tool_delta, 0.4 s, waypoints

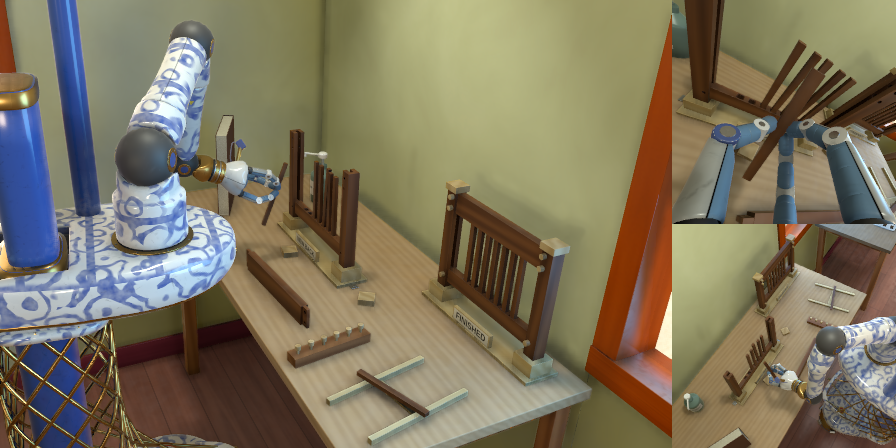R -134 734 1707, 88 37 30, 34 -4 -94, 10, tips 0 -18 147, 8 7 144, -8 8 144. Base. Camera 1635, 2 44 90, 100 -4 0

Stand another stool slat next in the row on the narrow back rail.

R535454551517528491490t500512495i497494497m504494497 B500500500
